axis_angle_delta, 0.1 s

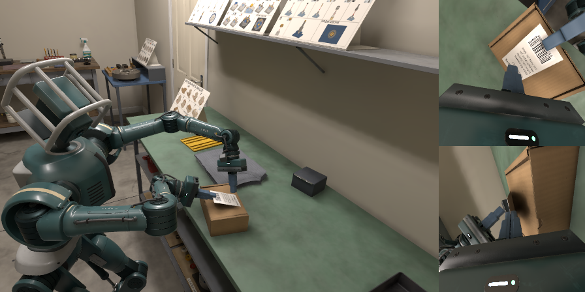R 510 68 118, 94 11 -31, -31 -4 -95, 0. L 593 92 132, 8 -44 -89, -77 55 -34, 0. Base. Camera 467 -809 781, 6 89 -45, 100 -5 4

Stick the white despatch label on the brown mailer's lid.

right position: -0.7 -0.2 -1.5; rotation: 0.01 0.95 -0.32 0.1; gripper: 0.0
left position: 0.0 -0.4 -2.6; rotation: -0.44 -0.88 0.15 0.2
base: 0.0 0.0 0.0
